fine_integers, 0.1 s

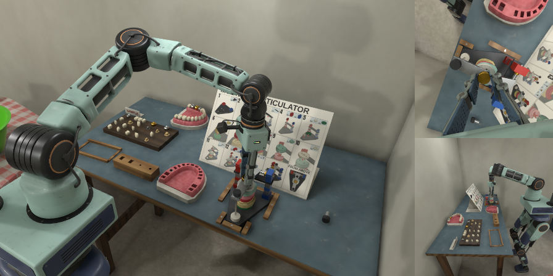R 409 -334 976, 0 0 -100, 76 65 0, 27. Base. Camera -273 -560 1586, 73 39 -56, 47 -88 1
40881,-33363,97589,-13069,-28511,-32,2671,0,0,0

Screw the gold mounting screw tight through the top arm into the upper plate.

40881,-33362,97589,-18049,-25656,-46,2261,0,-3,-1
